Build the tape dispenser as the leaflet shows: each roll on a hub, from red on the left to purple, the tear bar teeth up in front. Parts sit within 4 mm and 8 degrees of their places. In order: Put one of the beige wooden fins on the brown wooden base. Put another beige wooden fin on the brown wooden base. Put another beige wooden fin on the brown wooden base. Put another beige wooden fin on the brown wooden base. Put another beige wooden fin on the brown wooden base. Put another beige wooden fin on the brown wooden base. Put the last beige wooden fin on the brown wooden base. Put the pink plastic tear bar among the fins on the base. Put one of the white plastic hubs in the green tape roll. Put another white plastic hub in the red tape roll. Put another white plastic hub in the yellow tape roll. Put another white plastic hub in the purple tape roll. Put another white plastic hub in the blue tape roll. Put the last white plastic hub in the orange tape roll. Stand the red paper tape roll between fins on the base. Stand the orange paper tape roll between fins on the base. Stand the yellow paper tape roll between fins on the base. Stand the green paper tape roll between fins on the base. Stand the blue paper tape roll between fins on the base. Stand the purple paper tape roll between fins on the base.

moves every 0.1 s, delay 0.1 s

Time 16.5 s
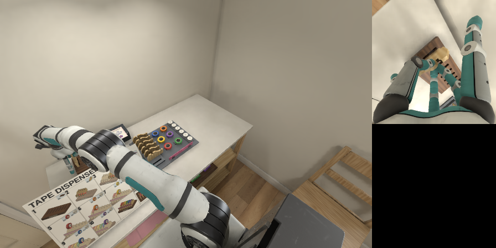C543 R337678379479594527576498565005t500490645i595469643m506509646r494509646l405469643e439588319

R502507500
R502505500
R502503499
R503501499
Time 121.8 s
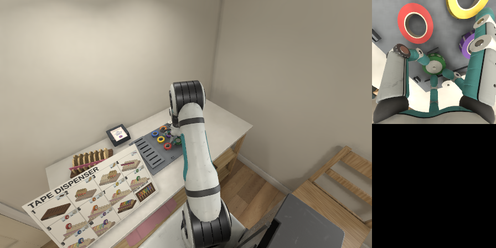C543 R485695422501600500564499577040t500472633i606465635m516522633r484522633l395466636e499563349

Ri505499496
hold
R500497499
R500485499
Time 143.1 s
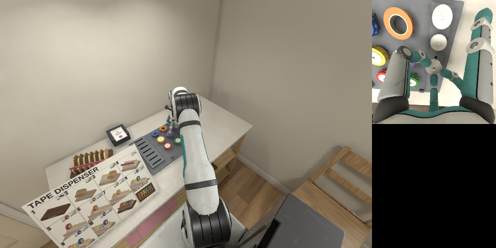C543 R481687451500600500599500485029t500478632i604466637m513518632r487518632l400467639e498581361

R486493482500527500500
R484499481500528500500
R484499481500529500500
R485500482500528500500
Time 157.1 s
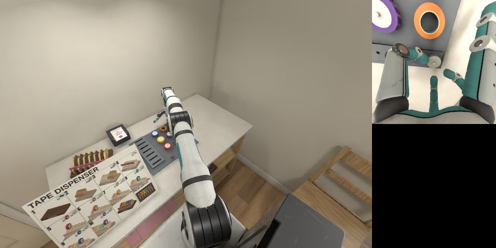C543 R468690469498600506506494600043t500470633i611464631m517523633r483524633l389464631e492607368

R500505498
R501512498
R501515498
R501511499
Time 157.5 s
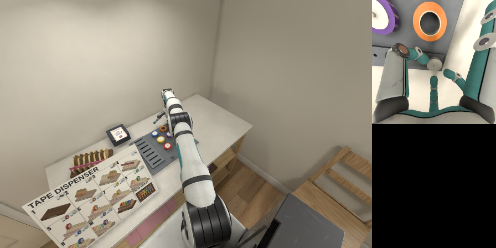C543 R468694469498600506506494600043t500470633i613463629m517523633r483524633l389464631e492608368

R500507498
hold
hold
hold
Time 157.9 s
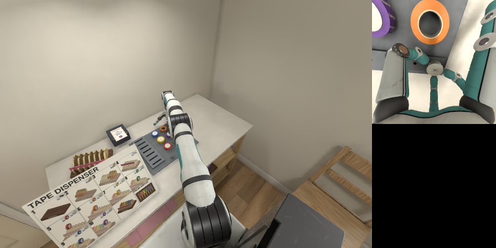C543 R468697468498600506506494600043t500470633i613463629m517523633r483524633l389464631e492610368

Rt500502500m499499500r501499500
R501498500t500506500m497496500r503496500
hold
R500499500t500505500m497496500r503496500
Rt500505500m497496500r503496500
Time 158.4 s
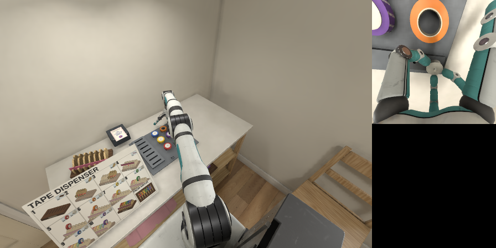C543 R468696469498600506506494600034t500476633i613463629m515520633r485520633l389464631e492611368

R500499499m498498500r503496500
Rt500501499i499500501m499499499r501499499
Rt500502496i496501503m498497497r502498497l501500500
Ri494502505l503501502
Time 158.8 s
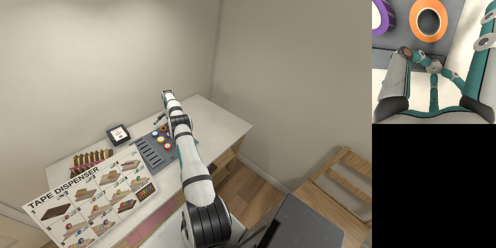C543 R468696469498600506506494600030t500477633i613463629m514519633r487519633l389464631e492612368

R501499499t500502498i494502505m498498498l503501503
R501497499i494502505r501498499l501500501
R501494498i494502504l500500499
R500485498i494502504l501500500
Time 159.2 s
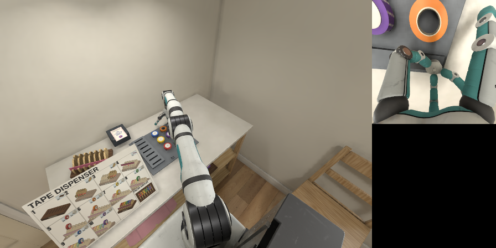C543 R468696469498600506506494600029t500478631i605466635m514518632r486518632l394465635e492612368

R499476497i495502504m499498499r502499499l501500501
R492472487499498500500l506502504
R484474475497496499500i497501502l506502504
R476484465497494499500l502501502
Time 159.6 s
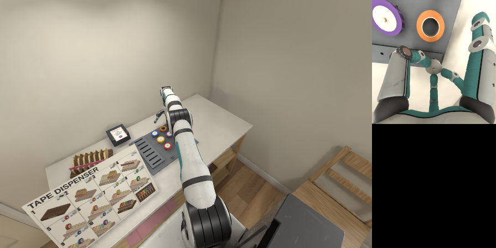C543 R466687466498600505504495600029t500478632i600468639m514518632r487518632l398467638e492603367

R474497461496494498500i499500500m498498499l502501501
R481507472497495499500
R491513486498497500500i501500499l499500499
R498510495l500500499
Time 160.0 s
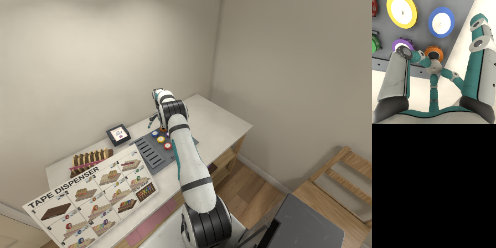C543 R457687453500600501496499600029t500478632i598468640m514518632r487518632l401468640e487589362

hold
hold
R501499499
hold
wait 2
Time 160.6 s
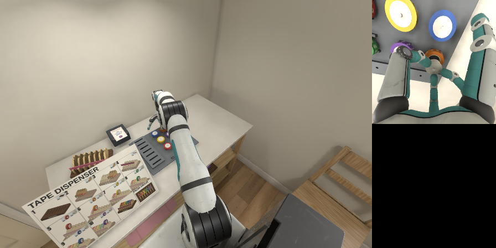C543 R456689452500600500496500600029t500478632i599468639m514518632r487518632l401468639e486590362

R500503498
R500507498500500499500
R500507498
R500505499
R501505499
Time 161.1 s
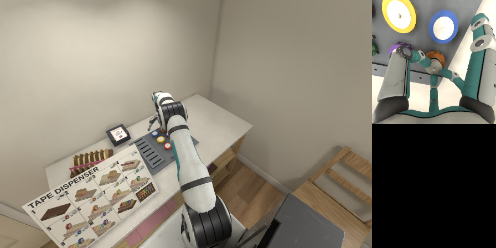C543 R456691452501600499496501600029t500478632i599468639m514518632r487518632l401468639e486591362

R501506499
R500506499
R500505499
hold
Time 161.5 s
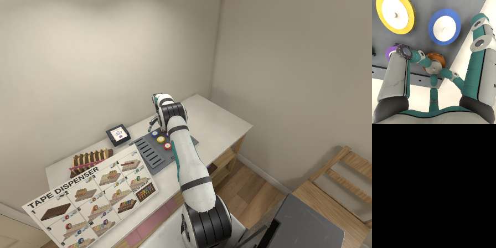C543 R456694452501600500496500600029t500478632i599468639m514518632r487518632l401468639e486593363

hold
hold
hold
Rt500501500m499498499
Rm500499500r501500500
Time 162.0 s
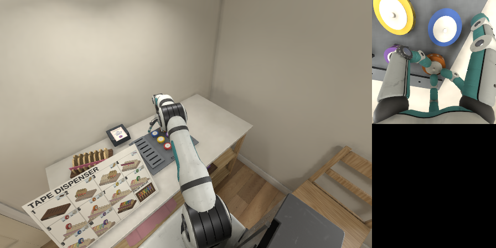C543 R456695452501600500496500600029t500478632i599468639m514518632r487518632l401468639e486593363

Rt500499500m500501500r500501500
Rm500501500r499501500
Rt500498500m501501500r499501500
Rt500498500m501502500r499501500
